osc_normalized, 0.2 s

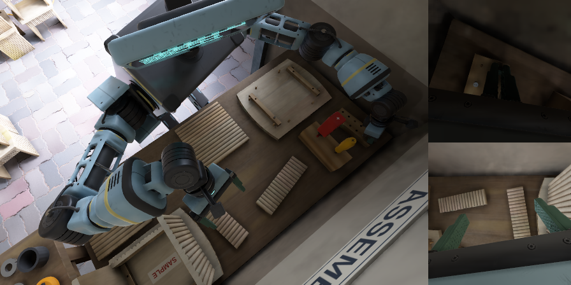R 503 -265 295, 53 3 -85, 2 -100 -3, 110. L 771 312 43, 35 -1 -94, -2 -100 1, 7. Base. Camera 527 -288 880, -26 22 -94, 76 65 -6

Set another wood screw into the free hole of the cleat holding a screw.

[0.000, 0.000, 0.000, 0.000, 0.000, 0.000, -1.00, 0.000, 0.000, 0.038, 0.000, 0.000, 0.000, 1.00, 0.000, 0.000, 0.000]
